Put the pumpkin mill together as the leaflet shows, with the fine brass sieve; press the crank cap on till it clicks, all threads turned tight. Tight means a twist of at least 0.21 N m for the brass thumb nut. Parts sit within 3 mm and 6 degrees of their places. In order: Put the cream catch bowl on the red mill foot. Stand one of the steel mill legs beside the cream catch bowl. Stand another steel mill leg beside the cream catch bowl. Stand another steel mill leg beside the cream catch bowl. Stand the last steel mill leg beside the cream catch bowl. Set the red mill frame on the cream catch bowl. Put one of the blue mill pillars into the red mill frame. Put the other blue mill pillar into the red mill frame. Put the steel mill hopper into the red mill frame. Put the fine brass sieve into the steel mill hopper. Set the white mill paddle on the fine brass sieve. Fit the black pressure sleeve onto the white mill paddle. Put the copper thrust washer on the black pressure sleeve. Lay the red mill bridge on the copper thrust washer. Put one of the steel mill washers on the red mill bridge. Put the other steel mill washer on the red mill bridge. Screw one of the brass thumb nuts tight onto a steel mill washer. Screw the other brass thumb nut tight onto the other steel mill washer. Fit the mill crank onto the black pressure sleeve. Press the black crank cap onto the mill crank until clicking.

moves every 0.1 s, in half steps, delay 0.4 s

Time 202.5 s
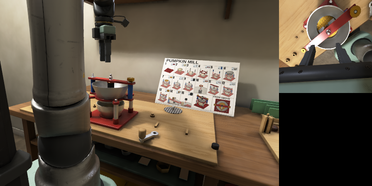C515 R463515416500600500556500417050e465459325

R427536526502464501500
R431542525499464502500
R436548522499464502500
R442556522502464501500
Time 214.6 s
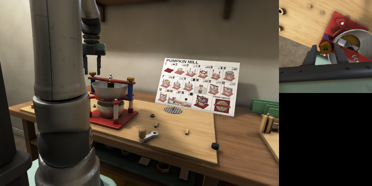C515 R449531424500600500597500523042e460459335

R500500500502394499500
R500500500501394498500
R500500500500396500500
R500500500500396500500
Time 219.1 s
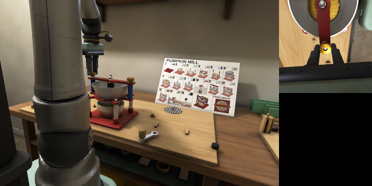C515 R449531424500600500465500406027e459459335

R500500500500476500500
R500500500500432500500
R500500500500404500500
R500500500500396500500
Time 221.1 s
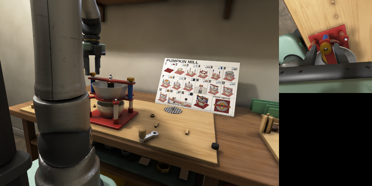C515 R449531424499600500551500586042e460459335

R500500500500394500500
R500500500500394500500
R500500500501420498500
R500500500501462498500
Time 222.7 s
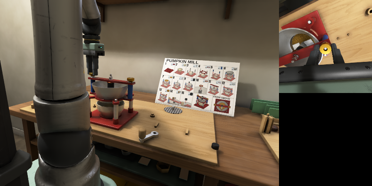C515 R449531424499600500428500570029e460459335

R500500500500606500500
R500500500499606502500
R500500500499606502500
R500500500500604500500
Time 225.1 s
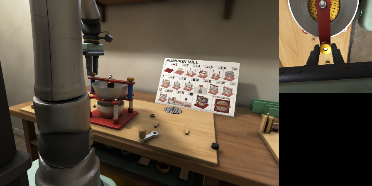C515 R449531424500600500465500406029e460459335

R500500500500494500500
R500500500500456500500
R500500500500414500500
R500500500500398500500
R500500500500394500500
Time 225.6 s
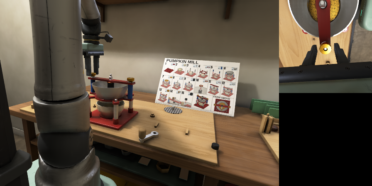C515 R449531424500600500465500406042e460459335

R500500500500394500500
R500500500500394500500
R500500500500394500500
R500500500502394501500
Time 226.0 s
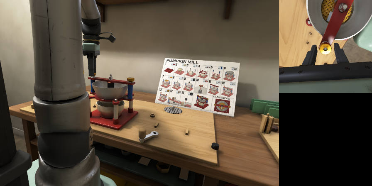C515 R449531424500600500518500402042e460459335

R500500500502396501500
R500500500501396498500
R500500500501394498500
R500500500500394500500
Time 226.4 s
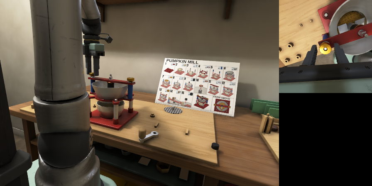C515 R449531424499600500584501445042e460459335

R500500500500394500500
R500500500501394498500
R500500500502394499500
R500500500500396500500
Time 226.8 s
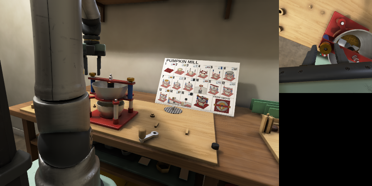C515 R449531424499600500597500522042e460459335

R500500500500396500500
R500500500500394500500
R500500500502394499500
R499500502502394499500
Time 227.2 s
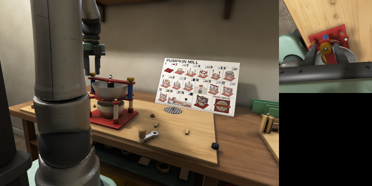C515 R449531424500600501551500586042e460459335

R500500500500394500500
R500500500500402500500
R500500500500440500500
hold
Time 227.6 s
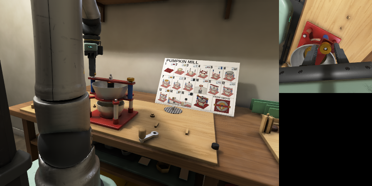C515 R449531424499600501473499596042e460459335

R500502500500498500500
R500500500500500500460
R500500500500500500460
R500500500500500500471
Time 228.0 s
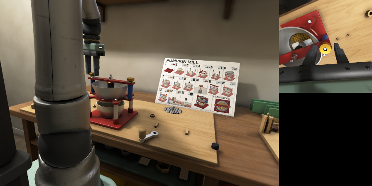C515 R449531424499600500419499559042e460459335

hold
R500500500500508500500
R500500500500544500500
R500500500500584500500
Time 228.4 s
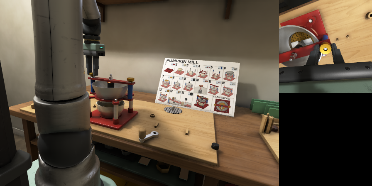C515 R449531424499600500419499558029e460459335

R500500500500602500500
R500500500500606500500
R500500500500606500500
R500500500499606502500
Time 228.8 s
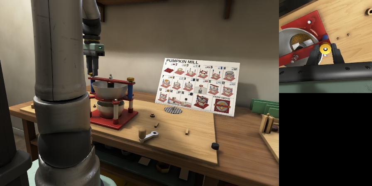C515 R449531424499600500428499569029e460459335

R500500500499606502500
R500500500499606502500
R500500500498606501500
R500500500498606501500
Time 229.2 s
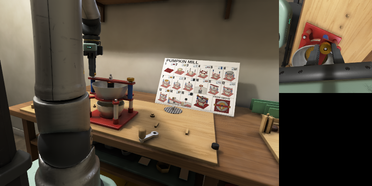C515 R449531424500600501499499600029e460459335

R500500500498606499500
R500500500499606502500
R500500500499606502500
R500500500499606502500e506500502
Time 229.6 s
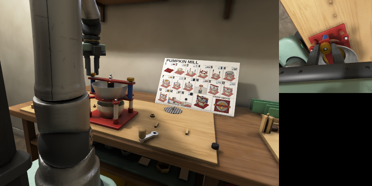C515 R449531424499600501572500570029e460459335

R500500500499606502500
R500500500499606502500
R500500500499606502500
R500500500499606502500
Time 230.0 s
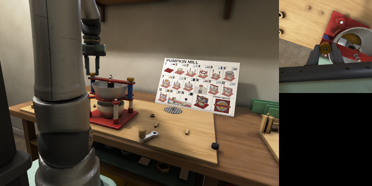C515 R449531424500600501600500496029e459459335

R500500500499606502500
R500500500499606502500
R500500500500606500500
R500500500500598500500
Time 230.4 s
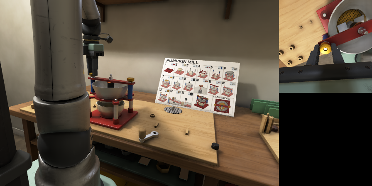C515 R449531424500600500566500425029e460459335

R500500500500560500500
R500500500500520500500
hold
R500500500500500500500
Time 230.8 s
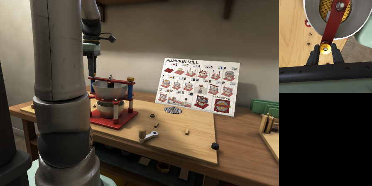C515 R449531424499600500491500400029e460459335

R500500500500500500513
hold
hold
hold
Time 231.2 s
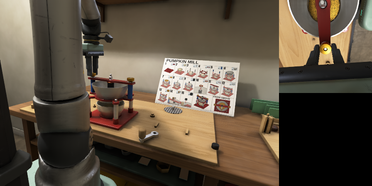C515 R449531424500600500465500406029e460459335

R500500500500494500500
R500500500500456500500
R500500500500414500500
R500500500500398500500
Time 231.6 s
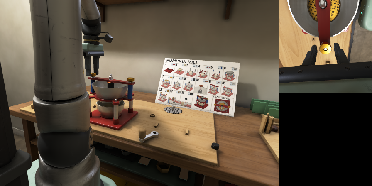C515 R449531424500600500465500406042e460459335

R500500500500396500500
R500500500502394501500
R500500500502394501500
R500500500501394498500
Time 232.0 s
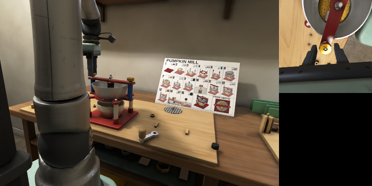C515 R449531424499600500508500400042e460459335

R500500500501394498500
R500500500500394500500
R500500500500394500500
R500500500501396498500
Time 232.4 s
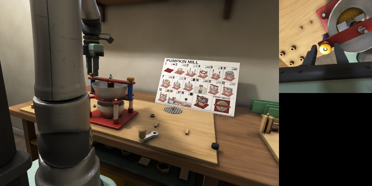C515 R449531424499600501577501437042e460459335

R500500500501396498500
R500500500500394500500
R500500500500394500500
R500500500500394500500
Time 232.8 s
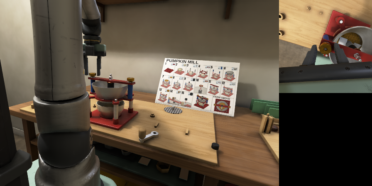C515 R449531424499600500599501513042e460459335

R500500500500394500500
R500500500502394501500
R500500500502396499500
R500500500501396498500
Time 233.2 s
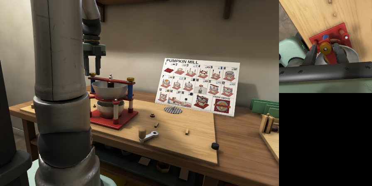C515 R449531424499600500559500580042e460459335

R500500500500394500500
R500500500500394500500
R500500500502402501500
R500500500500438500500
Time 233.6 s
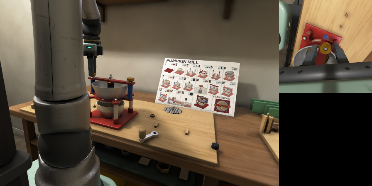C515 R449531424500600501483499599042e460459335

hold
hold
R500500500502500501460
R500500500502500501460
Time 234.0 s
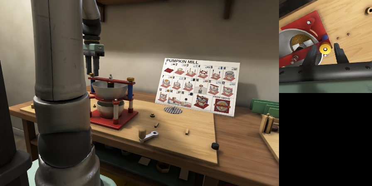C515 R449531424499600500421499561042e460459335

R500500500500500500467
hold
R500500500500508500500
R500500500500546500500
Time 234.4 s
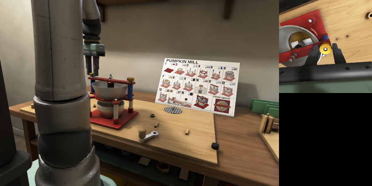C515 R449531424499600501418499558028e460459335

R500500500500586500500
R500500500498602499500
R500500500498606501500
R500500500499606502500
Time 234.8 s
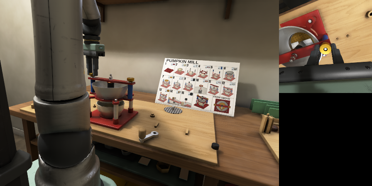C515 R449531424499600501423499564027e460459335

R500500500499606502500
R500500500499606502500
R500500500499606502500
R500500500499606502500
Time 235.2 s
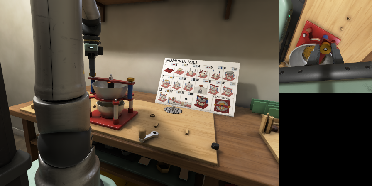C515 R449531424500600501489499599027e460459335

R500500500499606502500
R500500500499606502500
R500500500499604502500
R500500500499604504500
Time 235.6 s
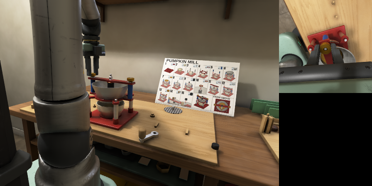C515 R449531424500600501565499576027e460459335

R500500500499606504500
R500500500499606502500
R500500500499606502500
R500500500499606502500e506500500
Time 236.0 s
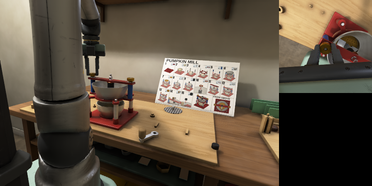C515 R449531424501600501600499506027e459459335

R500500500501606502500
R500500500501606502500
R500500500499606502500
R500500500499606502500
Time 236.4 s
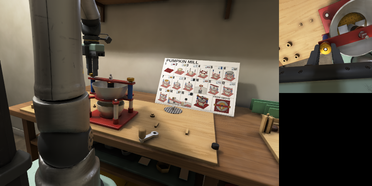C515 R449531424500600500573500432027e459459335

R500500500500598500500
R500500500500560500500
R500500500500522500500
hold
